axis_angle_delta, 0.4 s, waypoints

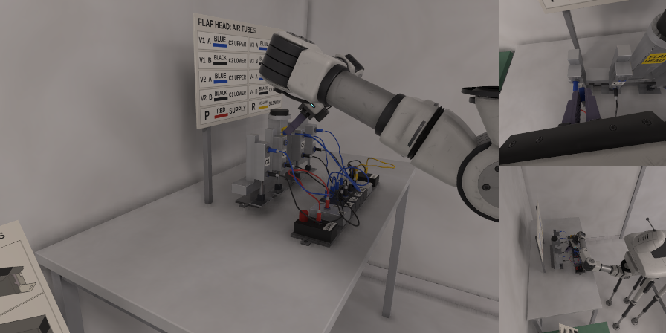R 713 -380 1116, 65 12 -75, 18 -98 0, 10. Base. Camera 310 542 1300, 48 -83 -28, -86 -51 1

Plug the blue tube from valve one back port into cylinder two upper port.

position: -2.0 -7.5 -4.5; rotation: -0.02 -0.03 -1.00 9.6; gripper: 0.0
base: 0.0 0.0 0.0
